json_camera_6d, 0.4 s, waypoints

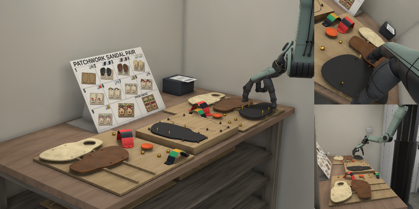R 441 -14 2141, -1 96 29, -77 -19 61, 115, tips 20 -13 147, 31 126 149, 8 126 150, -14 49 79. Base. Camera 673, 1 -96 -29
{"arm": {"position": [0.441, -0.014, 2.141], "rotation": [-0.635, 0.221, -0.741, -0.773, -0.190, 0.606], "gripper": 0.115, "thumb": [0.020, -0.013, 0.147], "index": [0.031, 0.126, 0.149], "middle": [0.008, 0.126, 0.150], "ring": [-0.014, 0.049, 0.079]}, "base": [0.000, 0.000, 0.000]}

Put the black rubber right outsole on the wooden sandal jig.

{"arm": {"position": [0.447, 0.005, 2.142], "rotation": [-0.634, 0.222, -0.740, -0.773, -0.202, 0.602], "gripper": 0.115, "thumb": [0.020, -0.013, 0.147], "index": [0.031, 0.125, 0.149], "middle": [0.008, 0.126, 0.150], "ring": [-0.014, 0.049, 0.079]}, "base": [0.000, 0.000, 0.000]}
